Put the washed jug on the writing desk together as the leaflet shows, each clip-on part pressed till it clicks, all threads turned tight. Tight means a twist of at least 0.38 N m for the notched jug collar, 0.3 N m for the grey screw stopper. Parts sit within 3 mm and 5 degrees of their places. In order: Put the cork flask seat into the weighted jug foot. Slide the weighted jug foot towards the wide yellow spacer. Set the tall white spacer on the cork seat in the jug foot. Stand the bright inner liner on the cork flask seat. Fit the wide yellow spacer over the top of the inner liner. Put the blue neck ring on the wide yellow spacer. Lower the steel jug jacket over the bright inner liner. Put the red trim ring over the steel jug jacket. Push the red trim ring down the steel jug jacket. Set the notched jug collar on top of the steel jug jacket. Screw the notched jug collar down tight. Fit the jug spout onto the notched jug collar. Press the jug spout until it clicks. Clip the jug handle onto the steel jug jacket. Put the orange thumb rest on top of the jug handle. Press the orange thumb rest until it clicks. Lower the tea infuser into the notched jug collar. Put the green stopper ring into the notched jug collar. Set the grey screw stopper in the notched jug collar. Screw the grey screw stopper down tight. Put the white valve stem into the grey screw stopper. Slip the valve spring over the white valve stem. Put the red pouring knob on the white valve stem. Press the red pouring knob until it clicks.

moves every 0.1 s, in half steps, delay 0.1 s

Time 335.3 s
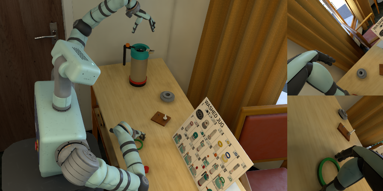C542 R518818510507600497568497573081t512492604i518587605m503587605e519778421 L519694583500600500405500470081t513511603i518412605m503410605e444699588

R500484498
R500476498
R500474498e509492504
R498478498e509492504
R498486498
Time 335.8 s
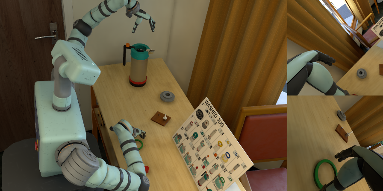C542 R518814510507600497568497573081t512492604i518587605m503587605e520777422 L519694583500600500405500470081t513511603i518412605m503410605e444699588

hold
hold
hold
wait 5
R501512496500502500500t500503501i500499500
R505526495t501508502i500497501m500498500
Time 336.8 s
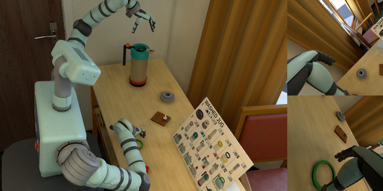C542 R518813510507600497568497573081t512492604i518587605m503587605e520777422 L519694583500600500405500470081t513511603i518412605m503410605e444699588

R503526495t500502500i500498500
R500518498t500503501i500498501m500499500
R498508498t500506501i500495501m500498500
Rt500498500i500503499m500499500
Rt501499500
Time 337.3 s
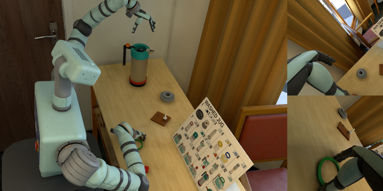C542 R519819510507600497568498573075t512496605i518583606m503586605e519778421 L519694583500600500405500470081t513511603i518412605m503410605e444699588

Rt501504501i500501500m500498500
Rt501498499i500499500m500499500
Ri500499500m500501500
Rt501497499i500501499m500501500
R500500498502500500500t501502500i500501499m500496500
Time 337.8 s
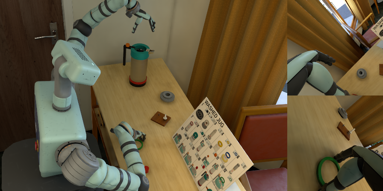C542 R519819510507600496568498573075t512495605i518582606m503584605e519778421 L519694583500600500405500470081t513511603i518412605m503410605e444699588

Rt501505500i500501499
Ri500501499m500495500
R500500498502500500500t501507500m500495500
Rt501507501i500502499m500495500
Rt501508501i500502499m500495500
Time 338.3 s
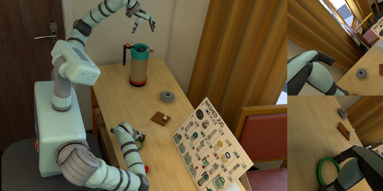C542 R519819510506600497568498573069t512497604i517580607m504578605e519778421 L519694582500600500405500470081t513511603i518412605m503410605e444699588

Ri500507498m500495500
Rt500503501m500499500
R500500498t501508501i500503499
Rt501513501i500498501m500498500
Rt501517501i500495501m500496500
R500496498
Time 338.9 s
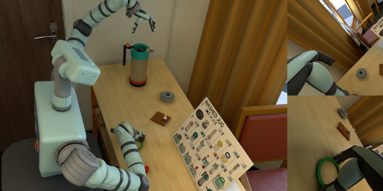C542 R519819510506600497568498573067t512499604i517581607m503576605e519778421 L519694583500600500405500470081t513511603i518412605m503410605e444699588

R500492498t501514501m500495500
R500486498m500492499
R500482498t500510500i500497501
Ri500495501
Rt500510499i500498500m500495499
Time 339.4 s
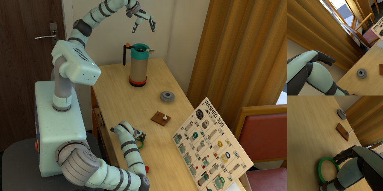C542 R519817510507600498568497573059t513505605i517579607m503576605e520778421 L519694583500600500405500470081t513511603i518412605m503410605e444699588

R498496498t500508499i500496499m500496500
Rt500499500i500507498m500497501
Rt500502500i500504498m500496501
Rt500503500i500502499m500496501
Rt500503500m500495500
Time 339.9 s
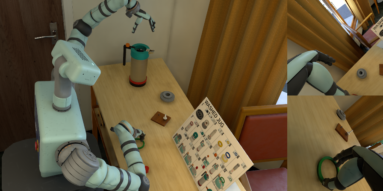C542 R519816510507600498568497573046t513515605i517579606m503567605e520778421 L519694583500600500405500470081t513511603i518412605m503410605e444699588

Rt500491500i500493500m500506500
Rt500484500i500499500m500514500
Rt500480500i500507500m500519500
Rt500482499i500513499m500517499
hold
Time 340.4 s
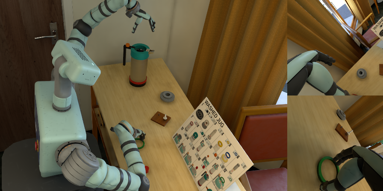C542 R519816510507600498568497573068t513500605i517581606m503580606e520778421 L519694583500600500405500470081t513511603i518412605m503410605e444699588

hold
Rm500502500
hold
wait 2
R500494498
R500486498
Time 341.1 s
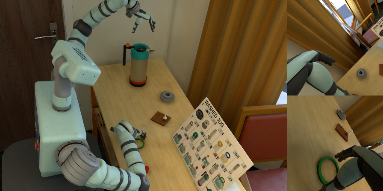C542 R519816510507600498568497573081t513491604i517588605m503588605e520777421 L519694583500600500405500470081t513511603i518412605m503410605e444699588

R498478498
R498474498
R500474498
R499484496
hold
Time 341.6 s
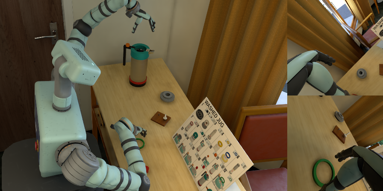C542 R519811510507600498568497573081t513491604i517588605m503588605e520777422 L519694583500600500405500470081t513511603i518412605m503410605e444699588

hold
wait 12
R502498502
R505500505
R507504507498500500500
R509506506
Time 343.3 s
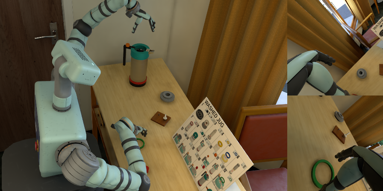C542 R520812511507600497568497573081t513491604i517588605m503588605e520777422 L519694583500600500405500470081t513511603i518412605m503410605e444699588

R505510503
R500512498
R499508496
hold
hold
